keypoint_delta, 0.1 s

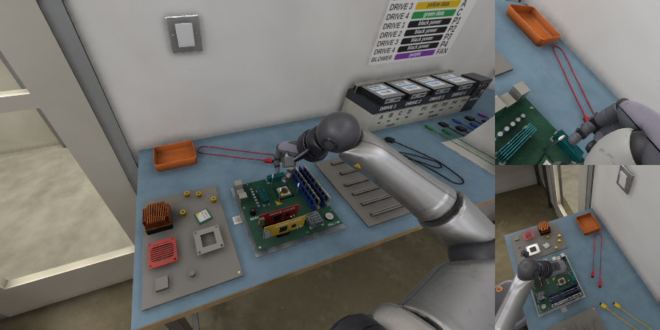R 83 383 394, -13 99 -5, -37 0 93, 13, tips 13 21 105, 13 57 105, 5 37 62, -9 34 56. Base. Head -30 42. Camera 476, 0 67 74, 100 0 0

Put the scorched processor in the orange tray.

R506509505503500495496499501t499500500i500500500m500500499r501500500 B500500500 E499500
